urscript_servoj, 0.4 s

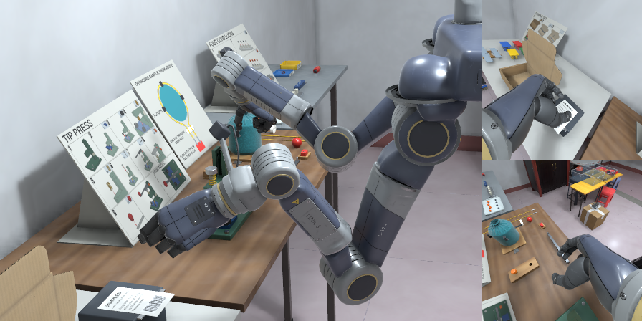R joints -30 64 34 65 -80 -112 126, 577 -258 191, 47 -33 -82, -73 -66 -15, 40, tips 15 20 124, 24 74 125, 6 74 125, -10 40 66, -22 39 59. L joints 13 28 31 120 12 -88 41, 491 412 211, 72 -33 -62, -42 -91 0, 19, tips 15 -23 125, 15 -71 125, 6 -44 74, -10 -40 66, -22 -39 60. Torso joints 535. Base. Camera -61 1361 714, 36 -87 -33, -93 -36 -6
servoj([-0.5173, 1.1198, 0.5867, 1.1305, -1.4031, -1.9535, 2.1940]) # right
rq_move(150) # right
set_thumb([0.015, 0.020, 0.124]) # right
set_index([0.024, 0.074, 0.125]) # right
set_middle([0.006, 0.074, 0.125]) # right
set_ring([-0.010, 0.040, 0.066]) # right
set_little([-0.022, 0.039, 0.059]) # right
servoj([0.2267, 0.4831, 0.5482, 2.0867, 0.2070, -1.5400, 0.7127]) # left
rq_move(204) # left
set_thumb([0.015, -0.023, 0.125]) # left
set_index([0.015, -0.071, 0.125]) # left
set_middle([0.006, -0.044, 0.074]) # left
set_ring([-0.010, -0.040, 0.066]) # left
set_little([-0.022, -0.039, 0.060]) # left
set_torso([0.535])
set_base([0.000, 0.000, 0.0000])

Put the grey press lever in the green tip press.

servoj([-0.4720, 1.2309, 0.8967, 0.9805, -1.5851, -1.9599, 2.3353]) # right
rq_move(141) # right
set_thumb([0.015, 0.017, 0.124]) # right
set_index([0.024, 0.075, 0.125]) # right
set_middle([0.006, 0.076, 0.125]) # right
set_little([-0.022, 0.039, 0.060]) # right
rq_move(205) # left
set_index([0.015, -0.070, 0.125]) # left
set_ring([-0.010, -0.041, 0.066]) # left
set_little([-0.021, -0.039, 0.060]) # left
set_base([0.000, 0.000, -0.0002])
